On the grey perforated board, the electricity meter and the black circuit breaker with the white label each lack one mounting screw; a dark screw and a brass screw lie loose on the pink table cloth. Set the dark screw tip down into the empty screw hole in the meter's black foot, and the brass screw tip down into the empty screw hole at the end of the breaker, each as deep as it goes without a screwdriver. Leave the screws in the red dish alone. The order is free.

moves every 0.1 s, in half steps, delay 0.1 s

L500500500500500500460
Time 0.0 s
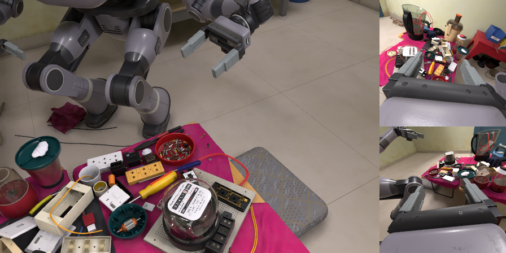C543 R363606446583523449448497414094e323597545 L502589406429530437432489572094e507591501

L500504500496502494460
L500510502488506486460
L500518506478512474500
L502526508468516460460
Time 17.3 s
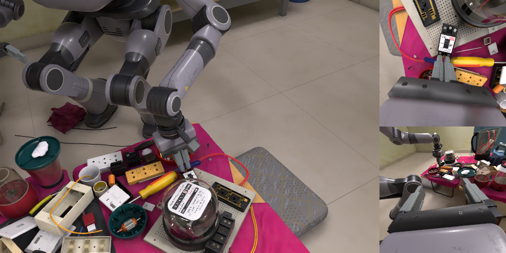C543 R363609446583522449448497414094e323599545 L491654383515599499410513458006e511584447

hold
hold
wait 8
L500500502
hold
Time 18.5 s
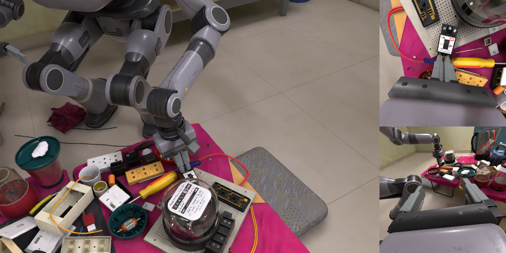C543 R363609446583522449448497414094e323599545 L491654383515599499410513458006e511584447

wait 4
L500500500500500500510
L500500500500500500507
hold
hold
hold
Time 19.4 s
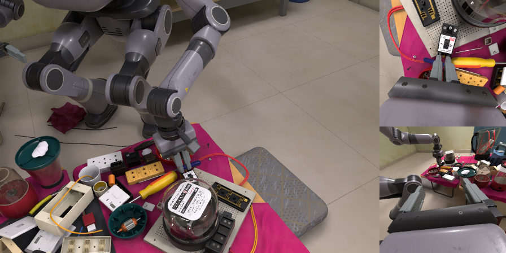C543 R363609446583522449448497414094e323599545 L491654383515599499410513458016e511584448

hold
hold
L500500500500500500496
hold
hold
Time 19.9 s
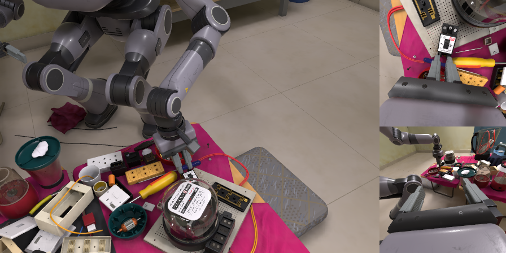C543 R363609446583522449448497414094e323599545 L491654383515599499410513458013e511584448

hold
hold
L498486504
L498474506
L500480504e514488498
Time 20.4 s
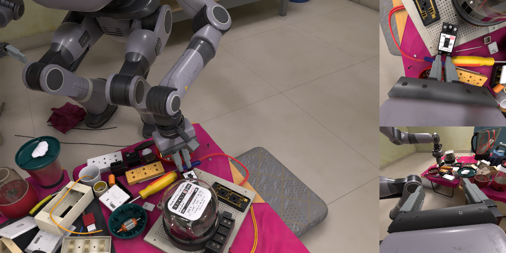C543 R363609446583522449448497414094e323599545 L490651384515599499410513458012e512583448

L500494502e514480490
Le516474484
Le516470484
L500496504500500500525e516472488
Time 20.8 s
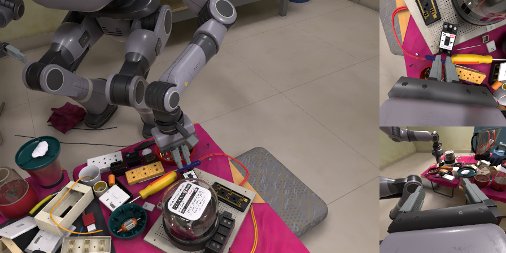C543 R363609446583522449448497414094e323599545 L490651384515599499410513458012e515580446

L502480510498506500500e524472500
L504466516494516502500
L506472516486534502500
L510484512480548502500
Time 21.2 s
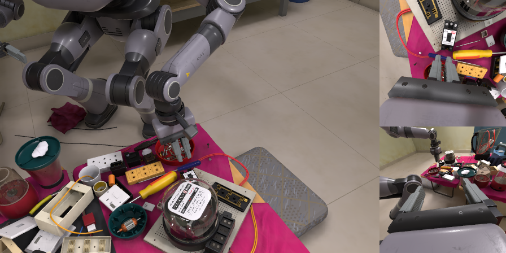C543 R363609446583522449448497414094e323599545 L491645386514599494407511466029e520573446

L512490512478552504500
L512490514476554504500
L512490516476554504500
L512490516476554504500
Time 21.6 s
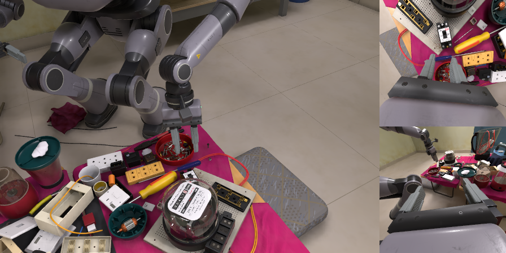C543 R363609446583522449448497414094e323599545 L493643389506596472400507504037e531562453

L512490516476554504500
L510492516476554504500
L510494516476554502500
L508494516478550504500
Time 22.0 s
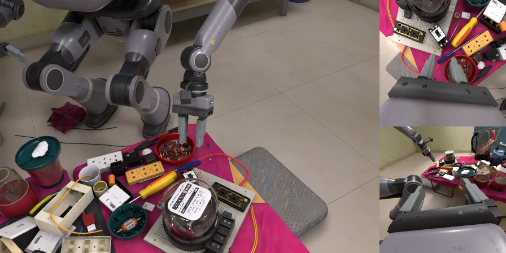C543 R363609446583522449448497414094e323599545 L496641393486588455412511547037e537542456

L508498516484538504500
L506502514490528502500
L506502512492522502500
L508502512494520502500
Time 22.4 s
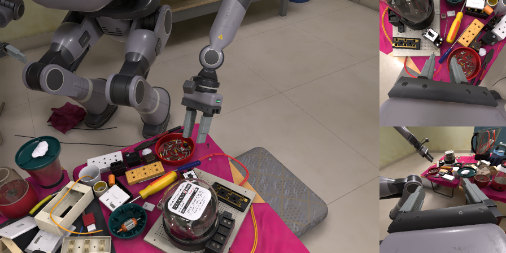C543 R363609446583522449448497414094e323599545 L498641396473583452426514566037e538536455

L520516530504518502500
L534536550516514500500
L541546558520510500500
L539550556520510502500
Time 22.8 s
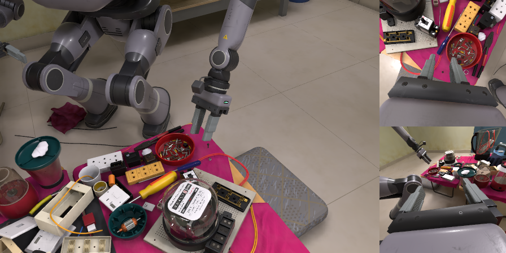C543 R363609446583522449448497414094e323599545 L503646404468586461433509574037e538535456

L528538542516508502500
L520524528512504500500
L510512516
hold
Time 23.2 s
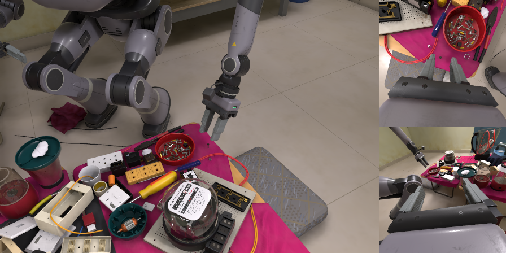C543 R363609446583522449448497414094e323599545 L508653412466590472437500577037e538539456

hold
L500500500500502500500
hold
L500500498
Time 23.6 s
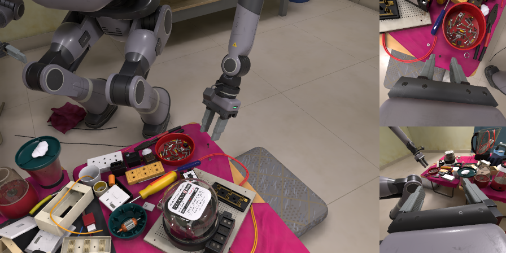C543 R363609446583522449448497414094e323599545 L508653412466590473437500578037e538539456

hold
hold
L502508494500500500497
L502520488500500500496
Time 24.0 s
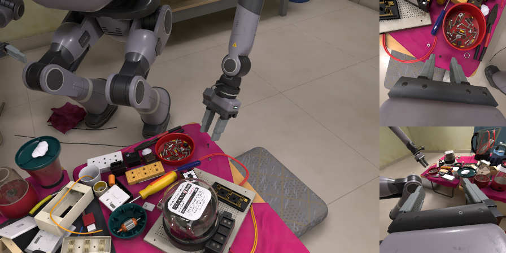C543 R363609446583522449448497414094e323599545 L509654412466590473437500578037e538540457

L500526488
L500526492500500500497
L500522496
L500518500498500498497
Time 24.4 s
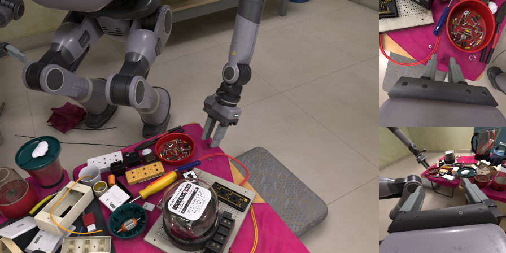C543 R363609446583523449448497414094e323599545 L509659410466590473437500578030e537545457

L500510500
L500504500500500500497
hold
L500500500500500500497
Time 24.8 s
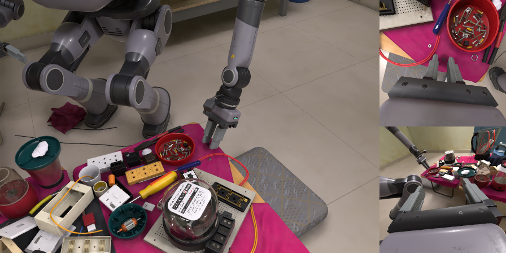C543 R363609446583522449448497414094e323599545 L509661410466590472437500578024e537548457

hold
L500502500500500500497
L500504500
L500506500
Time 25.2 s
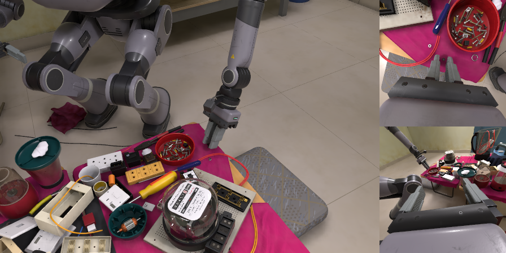C543 R363609446583522449448497414094e323599545 L509661410466590472437500578018e537548457

L500508500
L500508500
L500508500
L500500500
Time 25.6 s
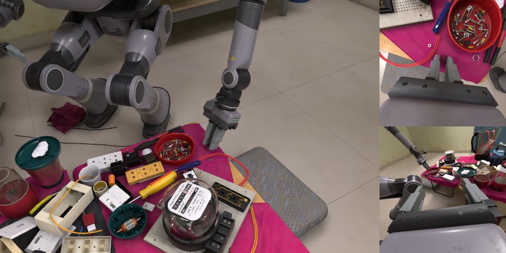C543 R363609446583522449448497414094e323599545 L509662410466590472437500578018e537549458

hold
hold
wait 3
L500496502
L500492504
